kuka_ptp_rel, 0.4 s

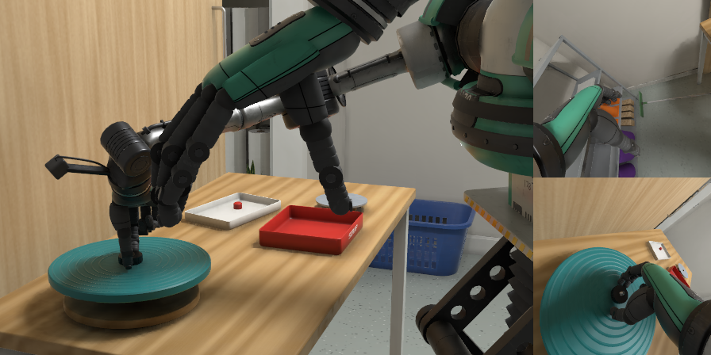R joints 71 15 -76 55 37 -105 121, 592 -190 886, -1 -1 -100, 8 -100 1, 48, tips 15 15 124, 24 78 125, 7 79 126, -10 40 66, -21 39 60. L joints 55 110 -38 117 98 -61 16, 406 437 1150, 0 0 -100, -100 0 0, 96, tips 15 12 123, 21 -106 124, 4 -106 125, -13 -107 122, -28 -104 102. Torso joints 307. Base. Camera 423 933 1292, -5 -97 -25, -100 5 -1

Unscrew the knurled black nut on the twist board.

R: PTP_REL {A1 -0.21, A2 -0.44, A3 -0.07, A4 -0.77, A5 -0.17, A6 0.47, A7 -0.02}
R: GRIP(47.3)
L: PTP_REL {A1 -0.03, A2 -0.05, A3 0.02, A4 -0.04, A5 -0.03, A6 -0.02, A7 0.00}
